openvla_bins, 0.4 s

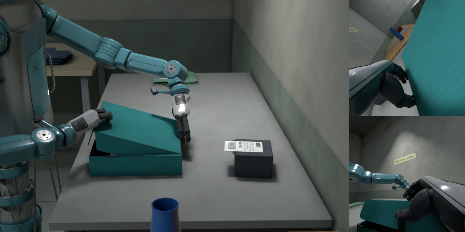R -235 16 1514, 26 5 96, 81 -55 -19, 38, tips 17 19 125, 21 72 125, 4 72 126. L 30 66 1608, 16 95 28, -10 -26 96, 47, tips 14 -16 124, 21 -77 125, 4 -77 125. Base. Camera 681, -1 -94 -35

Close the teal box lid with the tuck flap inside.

129 128 128 128 128 128 61 127 130 127 128 128 128 128 128 128 128 128 128 128 128 128 124 128 128 128 128 128 128 128 128 128 128 128 128
